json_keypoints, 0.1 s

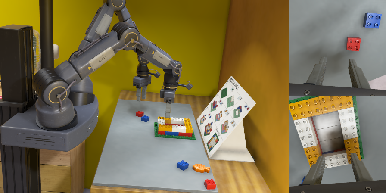R 499 147 111, 0 0 -100, -5 -100 0, 48. L 349 365 100, 0 0 -100, -47 -88 0, 41. Base. Camera 475 -1299 666, -6 95 -32, 99 9 7
{"right": {"points": [498.1, 146.9, 230.6, 500.3, 180.8, 110.7, 496.8, 113.3, 110.6]}, "left": {"points": [348.9, 364.9, 220.3, 334.7, 338.5, 100.2, 363.2, 391.9, 100.4]}, "base": [0.0, 0.0, 0.000]}

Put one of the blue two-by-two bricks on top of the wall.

{"right": {"points": [509.8, 96.4, 230.1, 515.4, 129.7, 110.1, 504.9, 63.0, 110.1]}, "left": {"points": [348.6, 365.2, 220.0, 334.4, 338.8, 100.0, 362.9, 392.2, 100.1]}, "base": [-0.1, -0.1, 0.000]}
